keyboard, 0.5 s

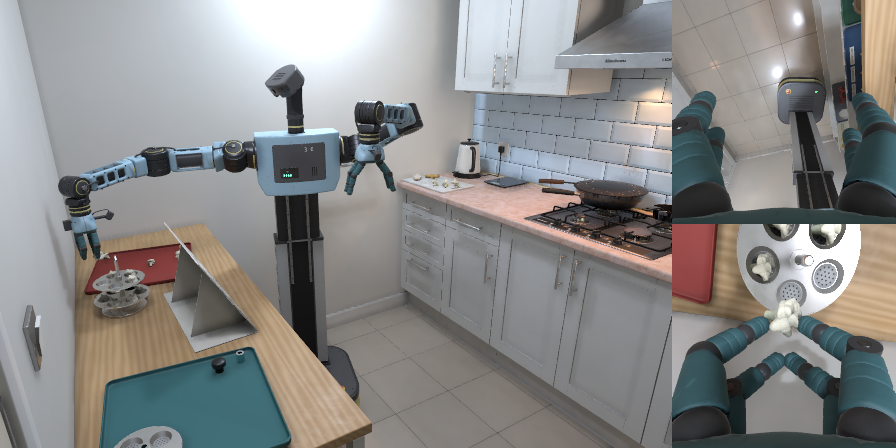R -799 549 1340, 0 100 0, 62 0 -79, 22, tips 19 -19 131, 19 18 131, -19 7 129, -19 -7 129. L 93 350 1327, 0 100 0, -98 0 -20, 112, tips 19 66 131, 19 -66 131, -19 -66 131, -19 66 131. Base. Camera 760, -1 33 94, 100 3 0

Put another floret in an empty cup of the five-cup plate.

R> d1 s1 x15 L> d1 f1 s2
